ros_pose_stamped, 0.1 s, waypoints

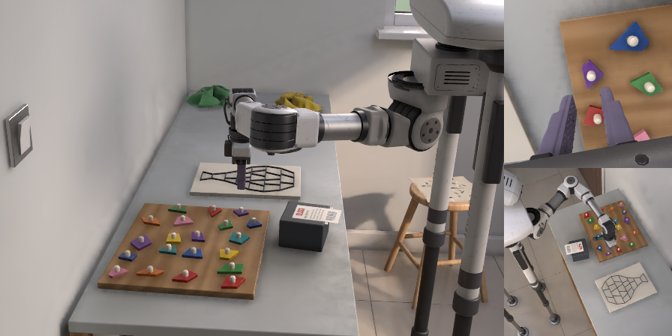R 634 -187 107, 0 0 -100, 0 100 0, 26. Base. Camera 579 1520 851, 2 -92 -38, -100 -2 2
pose: {position: {x: 0.6340, y: -0.1867, z: 0.1075}, orientation: {x: -0.001, y: 1.000, z: -0.001, w: 0.001}}
gripper: {position: 0.0261}
base: {forward: 0.0000, left: 0.0000, turn_left: 0.000}

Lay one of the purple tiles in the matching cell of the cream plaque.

pose: {position: {x: 0.6344, y: -0.1850, z: 0.0939}, orientation: {x: 0.000, y: 1.000, z: 0.000, w: 0.000}}
base: {forward: -0.0002, left: 0.0000, turn_left: 0.000}
